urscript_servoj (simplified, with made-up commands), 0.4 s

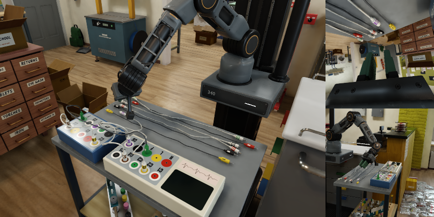R joints 20 48 89 -53 64 -49, 479 -292 954, -34 -65 -68, 89 -46 -1, 21. Torso joints 558. Base. Camera 1004 283 1372, -69 -50 -53, -59 81 1
servoj([0.3409, 0.8366, 1.5575, -0.9280, 1.1236, -0.8494])
rq_move(197)
set_torso([0.558])
set_base([0.000, 0.000, 0.0000])

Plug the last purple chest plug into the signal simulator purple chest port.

servoj([0.3583, 0.8471, 1.7380, -1.3363, 0.9942, -0.6744])
set_base([0.000, 0.000, -0.0001])
